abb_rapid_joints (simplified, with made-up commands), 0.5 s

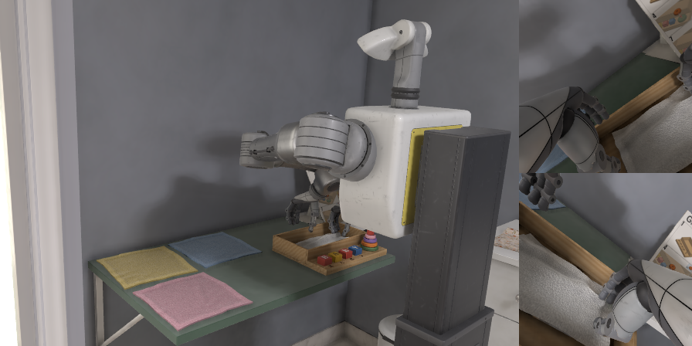R joints 33 79 -78 111 6 -36 91, 553 -415 49, 4 -1 -100, 100 0 4, 31, tips 15 28 134, 25 74 135, 7 76 135, -11 78 132. L joints 82 0 -84 71 -140 79 -84, 563 -223 111, 6 0 -100, -100 0 -6, 65, tips 12 -10 134, 25 -92 135, 6 -92 135, -12 -92 131. Torso joints 787. Base. Camera -603 1005 669, 74 -64 -22, -65 -76 4
T_ROB_R: MoveAbsJ [32.9,79.0,-78.1,111.1,6.3,-36.4,90.8], v10, fine, tool0;
T_ROB_R: g_MoveTo 30.6;
T_ROB_R: Set_thumb [14.9,27.8,133.5];
T_ROB_R: Set_index [24.7,73.6,134.8];
T_ROB_R: Set_middle [6.5,75.7,135.0];
T_ROB_R: Set_ring [-11.5,77.8,131.7];
T_ROB_L: MoveAbsJ [82.3,-0.1,-84.5,71.4,-140.2,79.1,-83.7], v10, fine, tool0;
T_ROB_L: g_MoveTo 65.4;
T_ROB_L: Set_thumb [12.0,-10.3,134.0];
T_ROB_L: Set_index [24.9,-91.9,135.3];
T_ROB_L: Set_middle [6.4,-91.9,135.1];
T_ROB_L: Set_ring [-11.7,-92.1,131.3];
Set_torso [786.8];
Set_base [0.0,0.0,0.0];

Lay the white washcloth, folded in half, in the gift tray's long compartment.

T_ROB_R: MoveAbsJ [31.1,76.9,-77.4,108.6,4.3,-35.8,91.5], v40, fine, tool0;
T_ROB_R: g_MoveTo 35.8;
T_ROB_R: Set_thumb [14.4,25.2,133.8];
T_ROB_R: Set_index [25.1,76.8,135.4];
T_ROB_R: Set_middle [6.5,77.3,135.1];
T_ROB_R: Set_ring [-11.5,77.7,131.7];
T_ROB_L: g_MoveTo 65.2;
T_ROB_L: Set_thumb [11.5,-10.5,134.0];
T_ROB_L: Set_index [24.8,-91.8,135.1];
T_ROB_L: Set_middle [6.3,-91.9,135.1];
T_ROB_L: Set_ring [-11.6,-92.3,131.3];
Set_base [0.0,0.1,0.0];
